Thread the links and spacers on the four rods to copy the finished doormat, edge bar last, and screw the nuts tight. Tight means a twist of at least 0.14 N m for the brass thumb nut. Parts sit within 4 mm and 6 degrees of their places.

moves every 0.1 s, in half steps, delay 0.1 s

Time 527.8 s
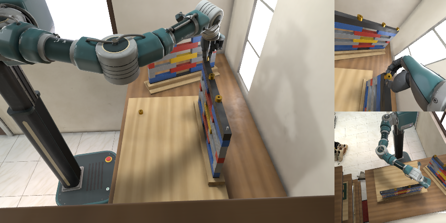C544 R531609446500600499556501583014t515532624i524561625m506561625r490540563l479539556e461565366

R497498505500590500500t502514496r500500497l500500498
R497498505500594500500r500500497l500500498
R498498504500598500500
R497498505500606500500t502515495r500501498l500501498
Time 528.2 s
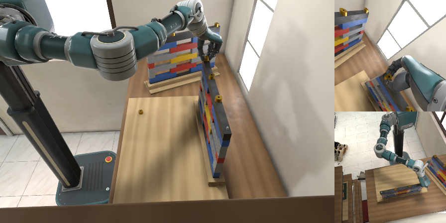C544 R531609446499600500595501532014t515532624i523561625m506561625r491540559l479539553e462560369

R498498504498612499500
R498498504498616499500
R496498503498616499500r499501499l500501499e510498615
R496498503500616500500
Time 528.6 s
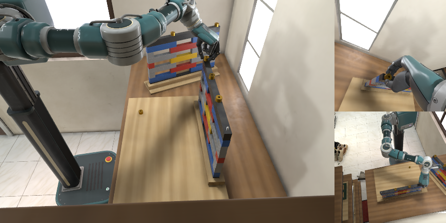C544 R531609446500600501589501455014t514532624i523561625m506561625r491541558l479540552e465560388

R495498504499606502500t502511497i499495498m500495498r500501499
R494498503499570502500t501503499i500498499m500498499r501500500
R492498502499530502500t500499500i500501500m500501500l500499501
Rt500498500i500501500r500499501
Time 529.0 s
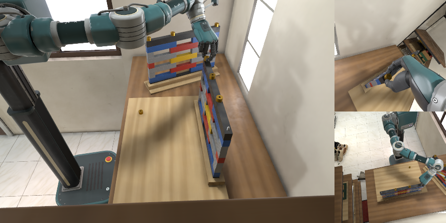C544 R532609446501600501548501412016t514531624i524562625m506562625r491541557l478541551e464561404

R495498502499502502500t500498500i500502500m500501500
Rt501498500i500502500m500502500
hold
R495500502500490500500m500501499
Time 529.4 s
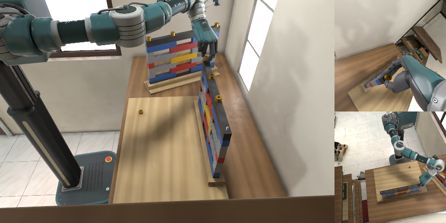C544 R531609446500600501547501412021t514528624i524564625m506564626r491540558l478540552e464561405

R496500500500456500500t500501500
R496500498500420500500
R496498498500402500500m500499500e503490395
R496498500500400500500t500499500i500501500m500500501r500500502l501500501
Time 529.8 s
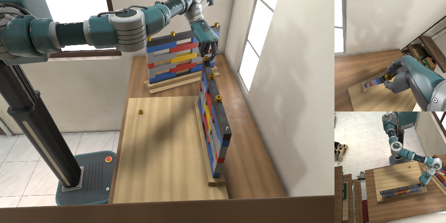C544 R531609446500600500576500435021t515529624i524564625m506565625r491540558l478540552e465560389

R496498503502400501500l501499503
R496500503502398501500m500501500
R497500501502398501500r500500502l500500503
R497498501502400501500l500500503e487510440
